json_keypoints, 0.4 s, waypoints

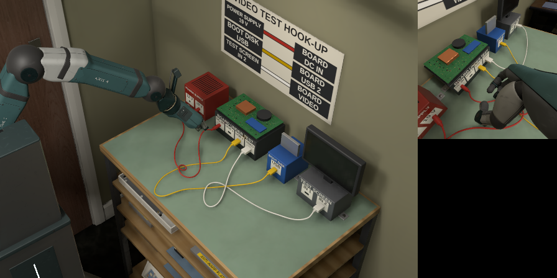R -89 -614 121, 46 -44 -77, -88 -29 -37, 12, tips 17 28 107, 17 66 108, 7 44 74. Base. Camera -1228 176 1382, 58 -43 -70, -60 -80 0
{"arm": {"points": [-145.1, -560.9, 213.4, -75.3, -609.5, 127.3, -103.7, -618.9, 115.5], "thumb": [17.4, 27.6, 106.5], "index": [17.3, 66.1, 107.7], "middle": [6.7, 43.5, 73.5]}, "base": [0.0, 0.0, 0.000]}

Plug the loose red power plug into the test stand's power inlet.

{"arm": {"points": [-143.6, -546.2, 233.1, -75.0, -588.4, 142.7, -104.0, -600.1, 132.1], "thumb": [17.1, 26.9, 106.1], "index": [16.8, 66.6, 107.5], "middle": [6.6, 43.6, 73.7]}, "base": [0.7, 0.0, 0.000]}
